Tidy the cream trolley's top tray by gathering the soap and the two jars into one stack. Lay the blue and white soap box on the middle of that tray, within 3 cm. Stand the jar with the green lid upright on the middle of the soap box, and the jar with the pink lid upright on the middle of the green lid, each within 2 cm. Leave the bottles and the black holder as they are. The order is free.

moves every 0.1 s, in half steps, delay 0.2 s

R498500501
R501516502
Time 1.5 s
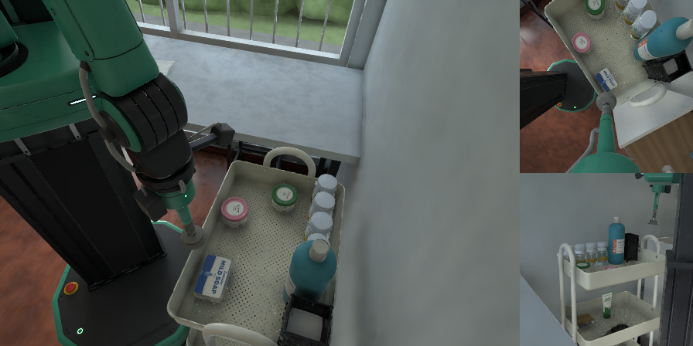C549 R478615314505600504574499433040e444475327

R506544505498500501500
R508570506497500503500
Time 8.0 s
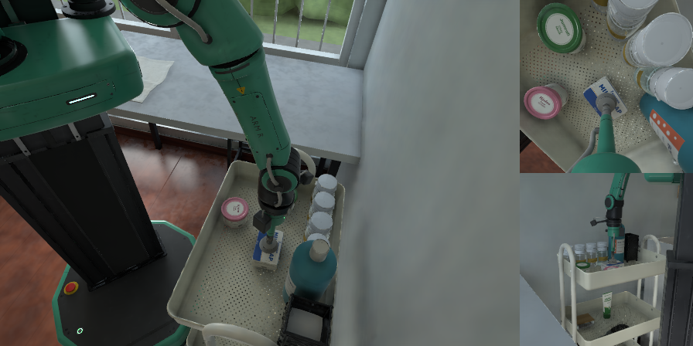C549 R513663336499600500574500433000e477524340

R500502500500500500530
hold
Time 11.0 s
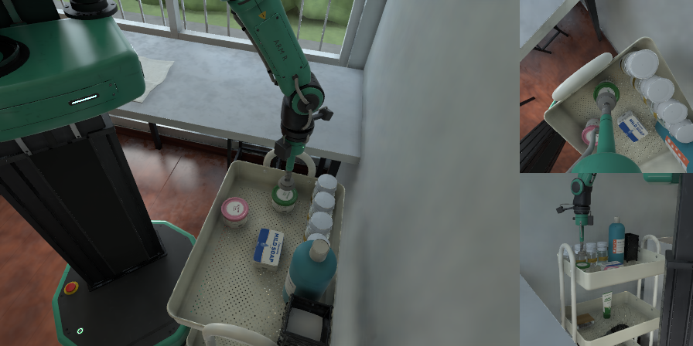C549 R524648372500600500568500426040e476517363

R497530499
R497520499
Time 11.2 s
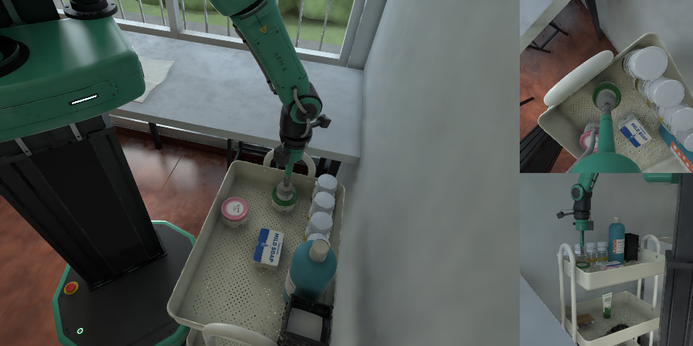C549 R524655372500600500568500426040e477522363

hold
R497502499
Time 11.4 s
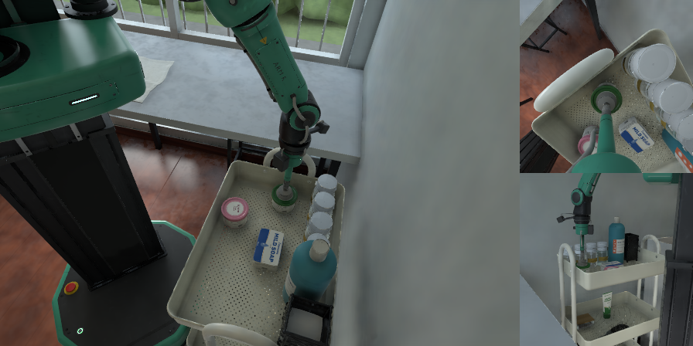C549 R524658372500600500568500426040e477525363

R497500499500502500460
hold
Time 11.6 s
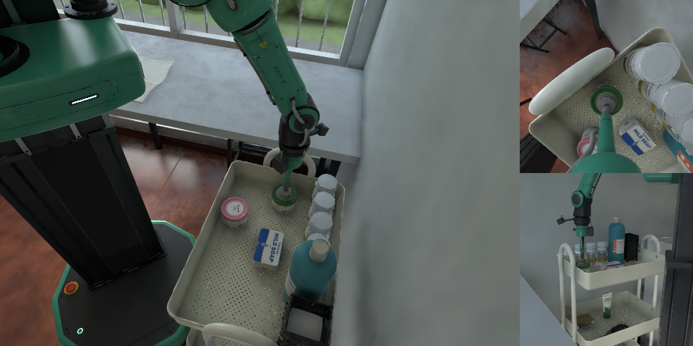C549 R524659372500600500568500426040e477526363

hold
hold
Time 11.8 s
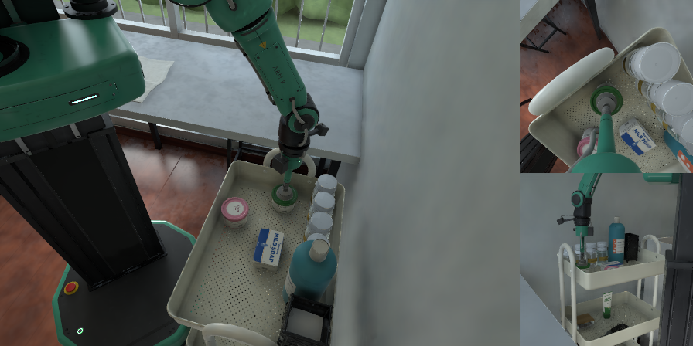C549 R524660372500600500567500426040e477526363

R497498499
R502486499
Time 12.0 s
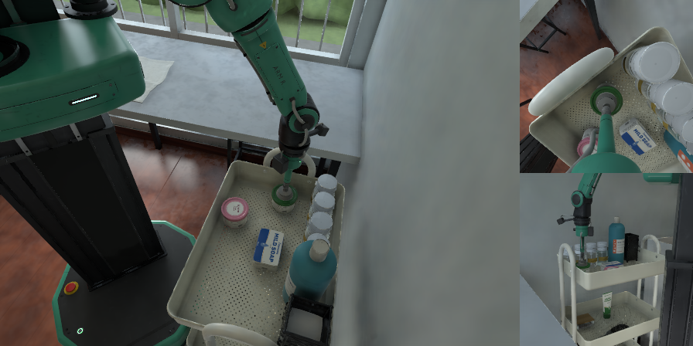C549 R524660372500600500567500426000e477526363

R504470499
R502452499
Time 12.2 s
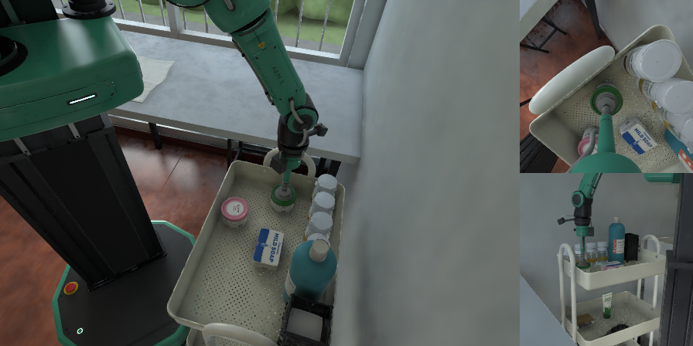C549 R523660372500600500567500426000e477527363

R499444498
R499460498
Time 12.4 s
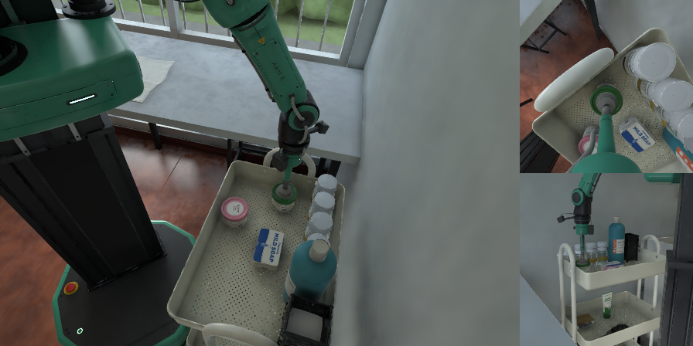C549 R524657372500600500567500426000e477524363

hold
hold
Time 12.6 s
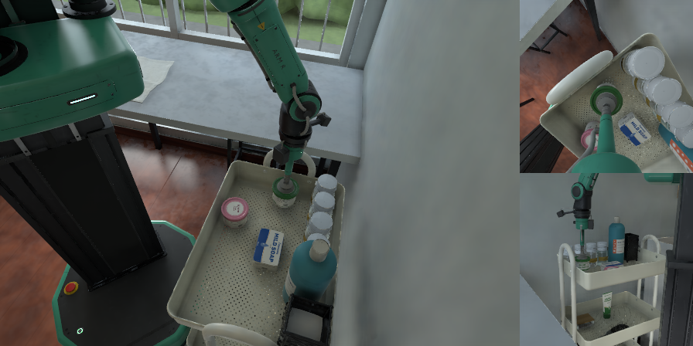C549 R524651372500600500567500426000e476519363

hold
hold
